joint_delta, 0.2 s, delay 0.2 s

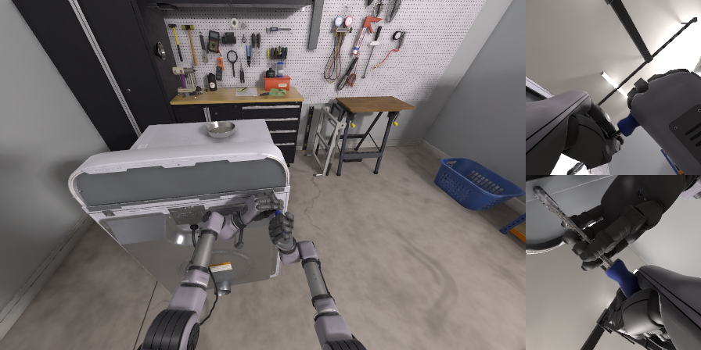R joints 36 -7 47 163 -99 84, 560 -88 963, -4 -44 90, -2 90 44, 0, tips 19 61 112, 22 41 66, 5 41 69, -11 35 61, -27 37 55. L joints 46 -5 47 122 -77 -95, 637 -57 904, 18 -98 -3, -1 3 -100, 0, tips 14 -47 121, 21 -51 125, 5 -46 123, -11 -48 122, -30 -56 109. Torso joints 262. Base. Head 0 40. Camera 243 0 1385, 76 0 -64, 0 -100 0

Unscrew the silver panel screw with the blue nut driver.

R521532516418502477500t506521481i500502493m500502493r500504496l500501498 L507507491506499498501t507465477i498525487m500508494r500507496l500501500 B500500500
